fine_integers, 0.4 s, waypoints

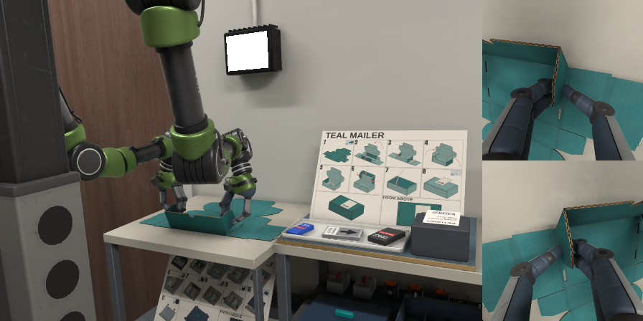R 500 -69 40, -15 29 -94, 4 96 29, 0, tips 0 -6 144, 12 8 146, -12 7 146. L 500 149 41, -15 -29 -94, -5 96 -29, 0, tips 0 6 144, 12 -8 146, -12 -8 146. Base. Camera -515 -710 418, 85 50 -16, 50 -87 -6
50034,-6889,4030,-183,-29504,-4413,0,0,-646,14388,1152,753,14588,-1152,712,14611,49993,14888,4057,464,-29519,4400,0,0,595,14395,1152,-830,14601,-1151,-759,14569,0,0,0

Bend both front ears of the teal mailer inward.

48868,-6866,4630,130,-31289,-4601,0,0,-895,14422,1152,979,14616,-1151,953,14640,48827,14911,4657,63,-31279,4762,0,0,831,14419,1152,-1076,14606,-1151,-1004,14586,0,-16,-1
